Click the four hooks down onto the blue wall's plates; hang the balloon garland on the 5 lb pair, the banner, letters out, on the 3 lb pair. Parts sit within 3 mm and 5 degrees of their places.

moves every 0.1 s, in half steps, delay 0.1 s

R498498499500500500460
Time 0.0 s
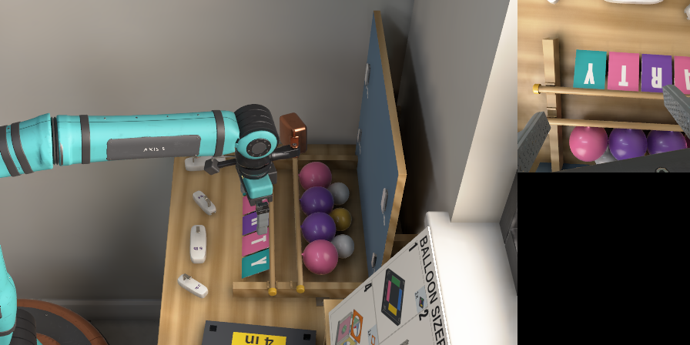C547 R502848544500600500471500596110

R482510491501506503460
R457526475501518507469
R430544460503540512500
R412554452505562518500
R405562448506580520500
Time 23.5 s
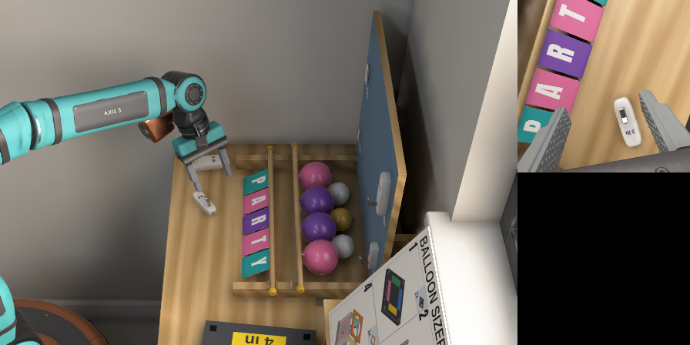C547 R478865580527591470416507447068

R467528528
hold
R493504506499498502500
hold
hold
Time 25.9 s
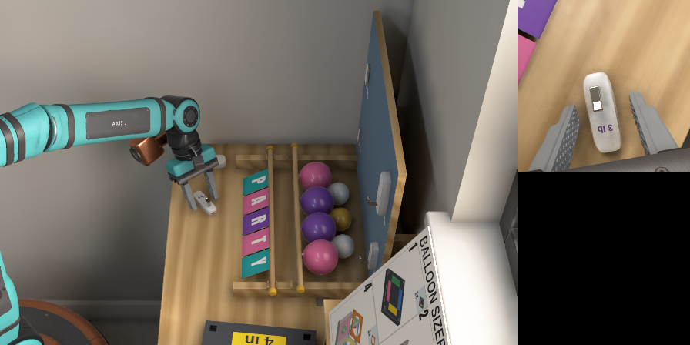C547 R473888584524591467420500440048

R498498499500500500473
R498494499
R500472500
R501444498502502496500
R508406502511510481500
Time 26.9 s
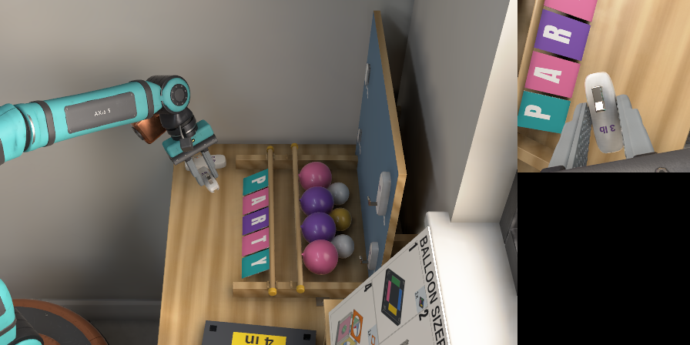C547 R477866586540588475414527457027

R558426517553556439500
R564434519557556441500
R572444521562554443500
R580452523565554447500
R586464523569552449500
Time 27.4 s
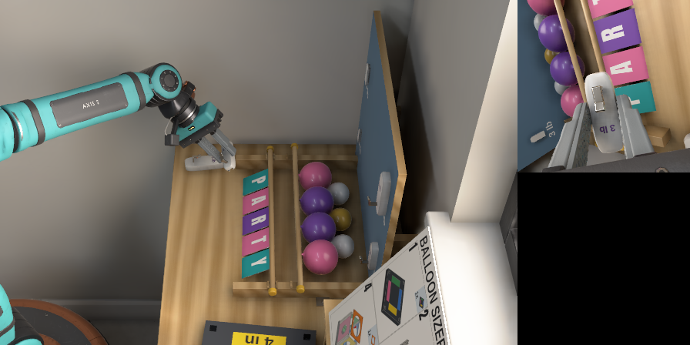C547 R489851589566573482427568510027

R592474526572550452500
R594484525574546456500
R596492526580542458500
R597500529582538462500
R597506529585536465500
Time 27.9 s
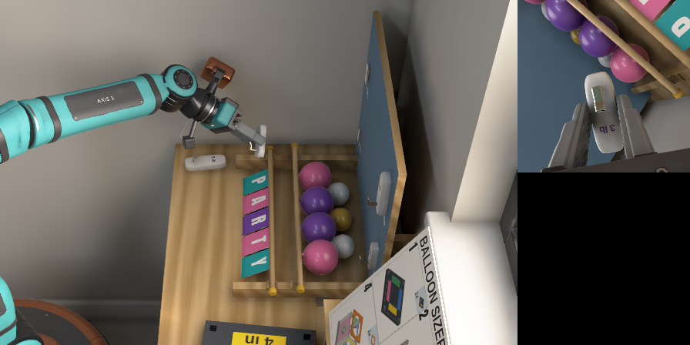C547 R508846594582557489463566566027

R601514530587532471500
R603520531586528477500
R610526530577524482500
R612528531566520487500
R602526529544514492500
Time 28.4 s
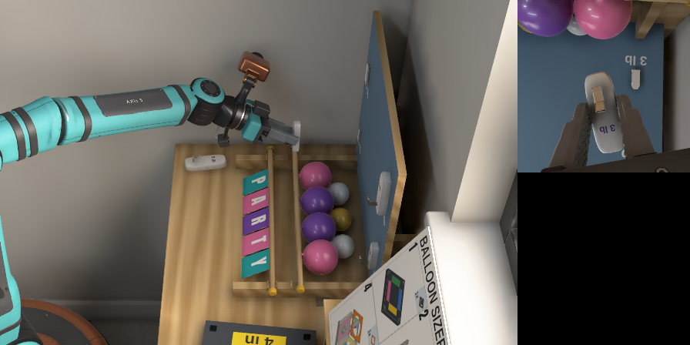C547 R528849601590544499492520598027

R580520523527508495500
R549512512
hold
hold
R501498498
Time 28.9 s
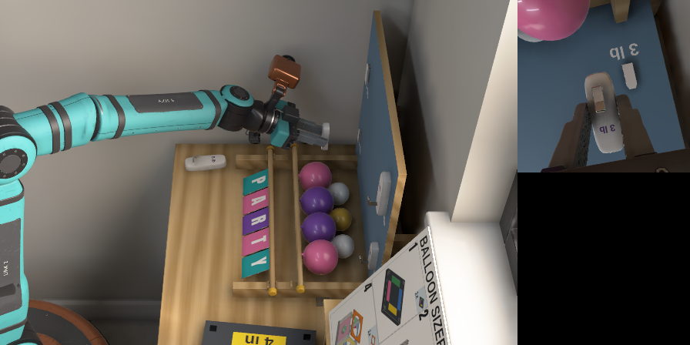C547 R544853605591540502499499600027

hold
hold
R517484515
R539470530500502500500
R564460546
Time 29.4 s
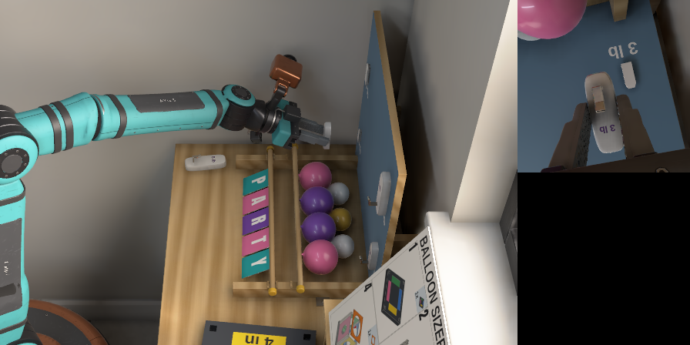C547 R545852606592540502499499600027

R576460550
R577470539
R571482523
R556492509
R541500502
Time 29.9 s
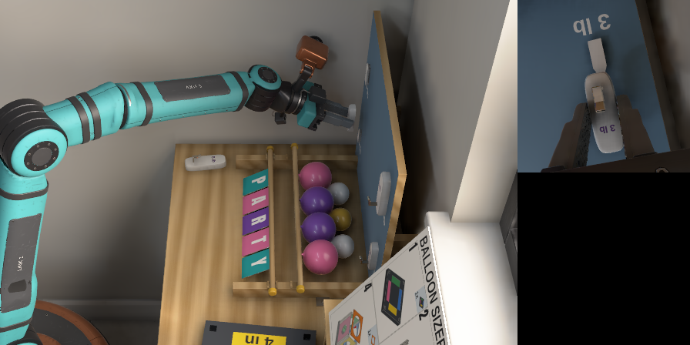C547 R560847614591541501500499600027

R522504500
R512512499
R504518497
R501518498
R499514497
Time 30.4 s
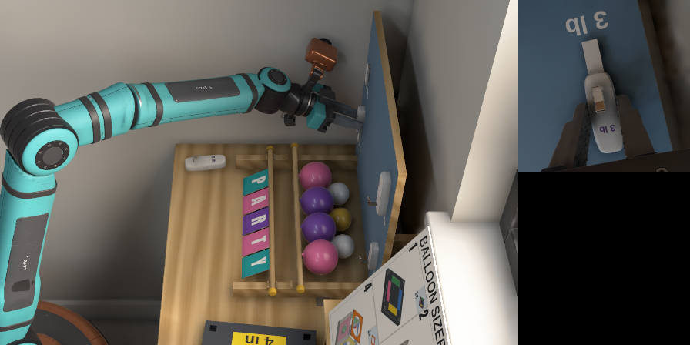C547 R564849615591540501499499600027

hold
hold
hold
hold
R499516497
R497534496
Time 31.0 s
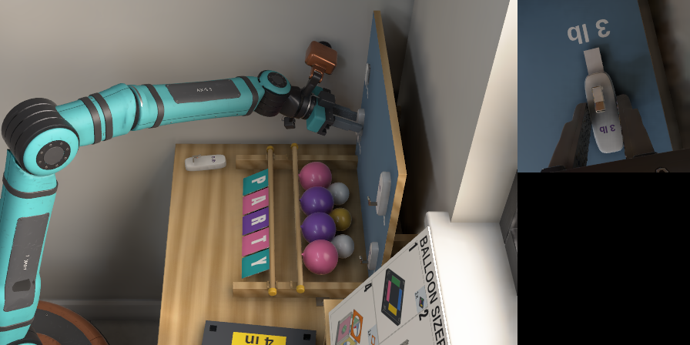C547 R564851615591540501499499600027

R497546496
R497542496
R497534496
R499528497
R499522497
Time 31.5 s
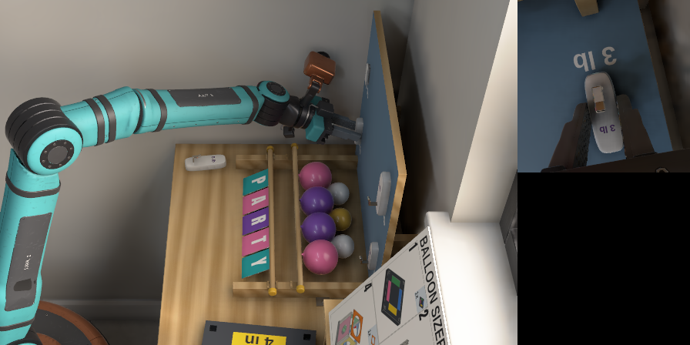C547 R564858615592539501499499600027

R499520497
R499506497
R499494497
R499490497
hold
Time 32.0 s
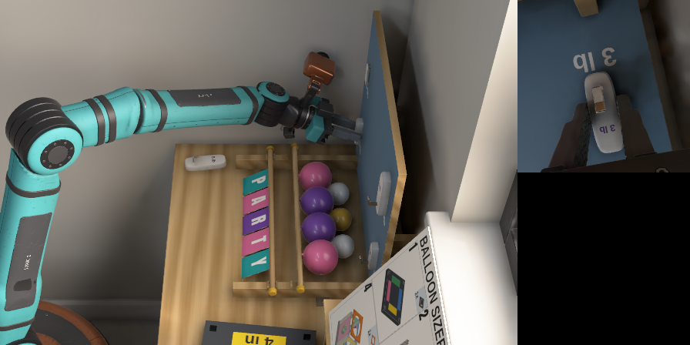C547 R564858615592540501499500600027

hold
hold
R499494497502500501525
R496496498
R478496494
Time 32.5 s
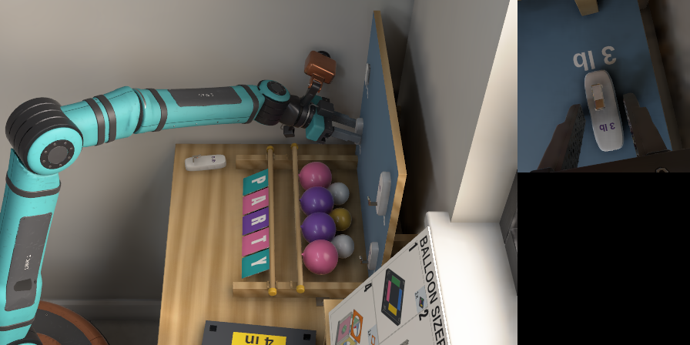C547 R564858615591540501499499600049

R453488491500500500532
R416468482502502501500
R385448476503506504500
R370430471507516512500
R368420470511528523500
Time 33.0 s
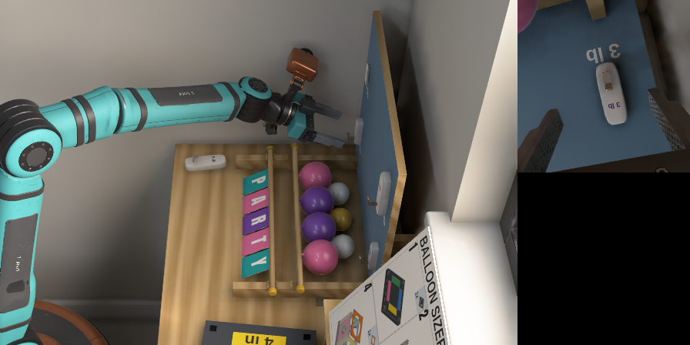C547 R551853612591541500501498600084

R369424473512534539500
R367442481514536553500
R362478492513528570500
R356514504513522584500
R356544513512510592500
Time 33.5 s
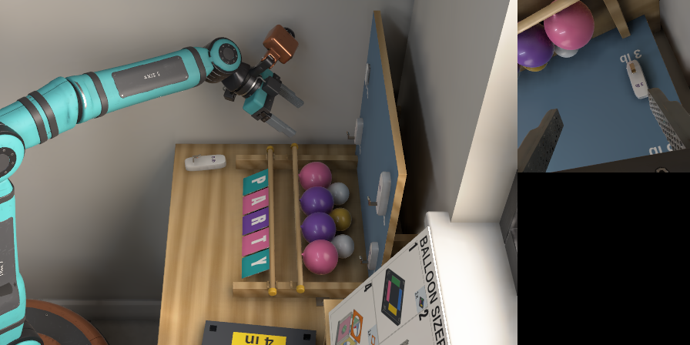C547 R524842608572568486524494597084

R361558522513502597500
R369564524515496598500
R377566526520490598500
R383566526522486597500
R386562525524484593500
